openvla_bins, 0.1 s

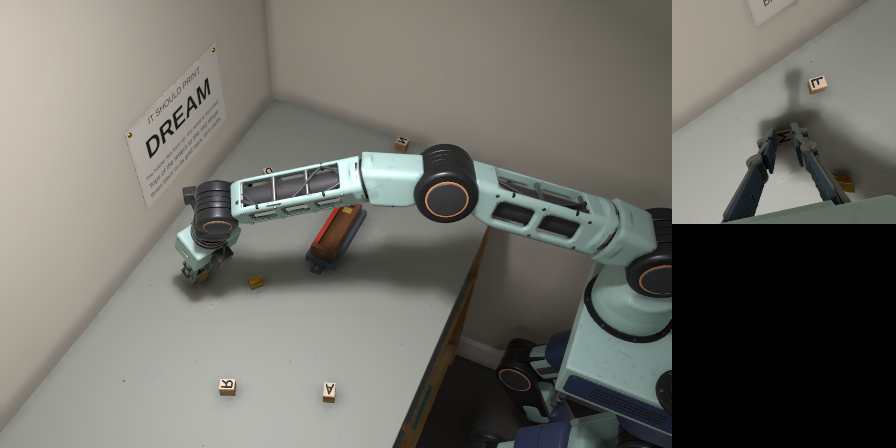R -262 85 1321, -28 39 88, 71 -53 46, 25. Base. Camera 1916, 1 -65 -76

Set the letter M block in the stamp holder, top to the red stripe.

128 123 121 126 134 135 0 128 128 128
